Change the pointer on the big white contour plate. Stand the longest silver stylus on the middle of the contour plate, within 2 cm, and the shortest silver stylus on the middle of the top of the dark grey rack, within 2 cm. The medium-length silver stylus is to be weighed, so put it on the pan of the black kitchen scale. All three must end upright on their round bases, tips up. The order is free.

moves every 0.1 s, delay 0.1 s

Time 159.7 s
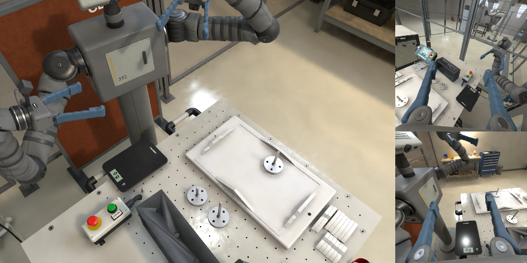C553 R423657398573529562567491426124e358718374 L487630437474527407403498526124e564670499

hold
L501501498
L505503493501499500500
L514508482503497501500e503505508
L525514469505495501500e505509515
L538524457506492502500e507513522
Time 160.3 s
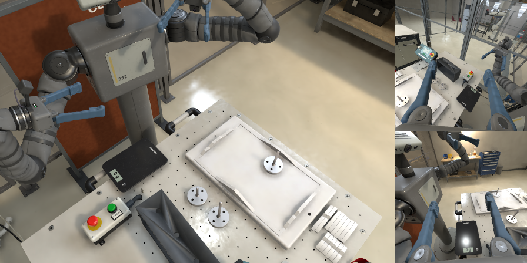C553 R423657398573529562567491426124e358718374 L488631435475528407403497525124e564671500

L551536447508490502500e507517527
L565552441510488502500e507520532
L578569441512487501500e507521537
L589586447513485500500e506521541
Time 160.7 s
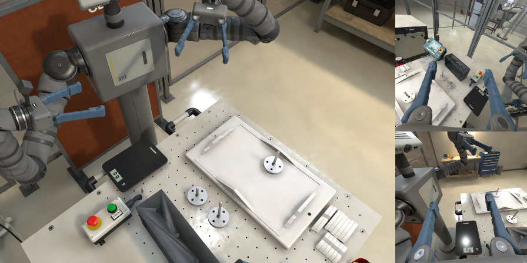C553 R423657398573529562567491426124e358718374 L504642418484537408401493514124e567676508

L597600458513484499500e504520544
L600610472514484498500e502519545
L597615488514485497500e500516543
L589612503514487497500e498513540
